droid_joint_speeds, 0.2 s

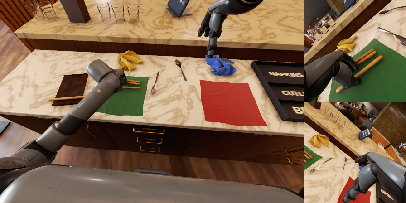R joints 68 67 -29 112 -109 100 -129, 504 -136 317, 0 0 -100, 100 0 0, 96, tips 17 -13 122, 29 106 123, 6 107 125, -18 107 121. L joints 12 38 -24 119 18 -79 39, 558 213 21, 0 0 -100, -100 2 0, 25, tips 16 -27 124, 25 -67 124, 6 -69 124, -14 -67 120. Torso joints 706. Base. Head 5 56. Camera 121 6 529, 56 5 -83, 8 -100 0

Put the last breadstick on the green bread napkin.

[0.00, 0.00, 0.00, 0.00, 0.00, 0.00, 0.00, 0.00, 0.000, 0.000, 0.000, 0.000, 0.000, 0.000, 0.000, 0.000, 0.000, 0.000, 0.000, 0.000, 0.07, 0.03, 0.08, 0.10, 0.10, -0.16, -0.02, 0.75, 0.000, 0.000, 0.000, 0.000, 0.000, 0.000, 0.000, 0.006, 0.000, 0.000, 0.000, 0.000, 0.000, 0.000, 0.000, 0.00, 0.00, 0.00]
